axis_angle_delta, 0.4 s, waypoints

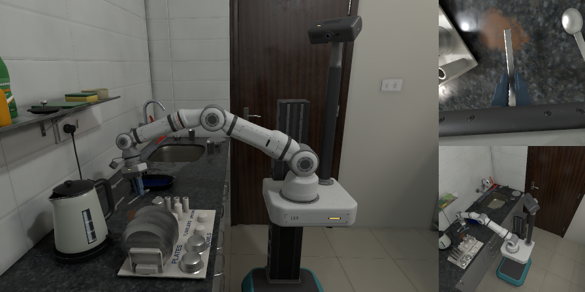R 86 -674 905, 17 20 -96, -45 -85 -26, 9. Base. Camera 1129 -304 1419, -96 -3 -29, -3 100 -2

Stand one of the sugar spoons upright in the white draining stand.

position: 0.5 6.0 3.6; rotation: 0.72 0.04 -0.69 29.4; gripper: 0.0
base: 0.0 0.0 0.0
